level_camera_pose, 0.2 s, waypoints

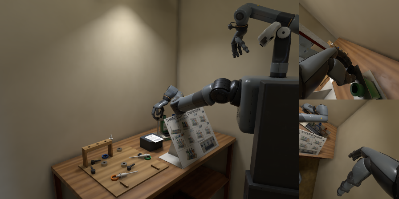R 540 12 1250, 36 92 -18, -11 23 97, 96, tips 17 -13 122, 29 106 123, 6 107 125, -18 107 121. L 62 482 1499, -1 100 -1, 90 2 44, 32, tips 17 -22 123, 26 -71 124, 6 -71 124, -13 -40 67. Base. Camera 653, 0 23 97, 100 1 0
R635503563536592482489523597096t500500500i500500500m500500500r500500500 L515620625499600499590502544032t500500500i500500500m500500500r500500500 B500500500

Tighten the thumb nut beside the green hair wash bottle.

L515621625499600499590502544026t500496500i500503500m500505500r500500499
